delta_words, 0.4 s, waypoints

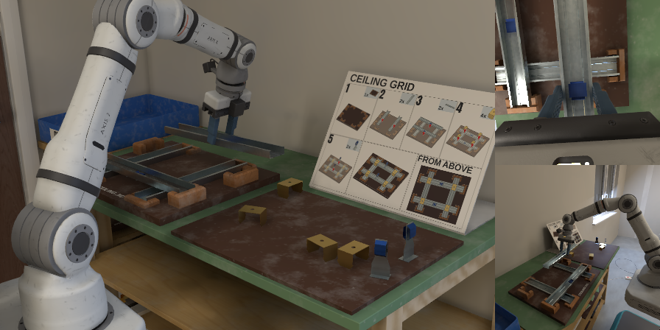R -81 486 1621, -21 95 22, 72 0 70, 47. Camera 1471, -1 33 94, 100 3 0

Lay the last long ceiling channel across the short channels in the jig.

R left 76 down 22 away 110 tipright 1 close 10
